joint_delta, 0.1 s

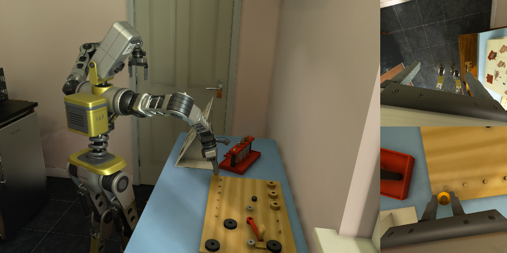R joints 53 117 -89 125 -117 51 86, 216 -536 923, 14 -28 -95, -89 -45 0, 30. L joints 129 28 -113 72 -57 98 -141, 498 180 1226, 0 0 -100, 0 -100 0, 110. Torso joints 466. Base. Camera -972 -1106 1626, 80 49 -35, 53 -85 3

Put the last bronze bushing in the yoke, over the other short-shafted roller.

R509469592453584567418470 B500500500
